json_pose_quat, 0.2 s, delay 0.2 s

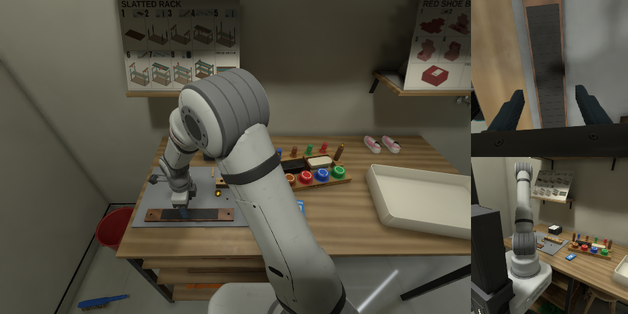R 423 327 80, 0 -1 -100, 100 0 0, 66. Base. Head 0 44. Camera 6 150 733, 72 0 -69, 0 -100 0
{"arm": {"position": [0.423, 0.327, 0.080], "rotation": [0.001, 0.706, 0.709, -0.004], "gripper": 0.066}, "base": [0.000, 0.000, 0.000], "head": [0.000, 0.767]}

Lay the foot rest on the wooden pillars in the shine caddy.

{"arm": {"position": [0.423, 0.326, 0.035], "rotation": [0.001, 0.704, 0.710, -0.002]}}
